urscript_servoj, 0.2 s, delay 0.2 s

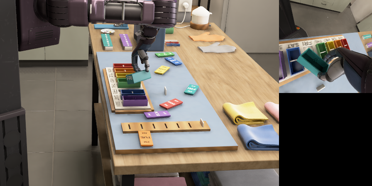R joints 92 43 -111 104 93 -59 -33, 446 -135 119, 2 -41 -91, -2 91 -41, 35, tips 13 16 104, 20 63 105, 5 63 105, -9 36 47, -18 35 43. Torso joints 742. Base. Camera -692 -1379 773, 61 68 -41, 76 -65 5
servoj([1.6071, 0.7461, -1.9426, 1.8208, 1.6241, -1.0355, -0.5689])
rq_move(144)
set_thumb([0.013, 0.016, 0.104])
set_index([0.020, 0.063, 0.105])
set_middle([0.005, 0.063, 0.105])
set_ring([-0.009, 0.036, 0.047])
set_little([-0.018, 0.035, 0.043])
set_torso([0.742])
set_base([0.000, 0.000, 0.0000])

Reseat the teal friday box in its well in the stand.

servoj([1.5525, 0.9259, -1.9067, 1.9564, 1.5688, -0.8605, -0.3541])
rq_move(191)
set_thumb([0.014, 0.030, 0.101])
set_index([0.019, 0.056, 0.104])
set_middle([0.005, 0.055, 0.103])
set_ring([-0.009, 0.035, 0.047])
set_base([0.000, 0.000, 0.0004])
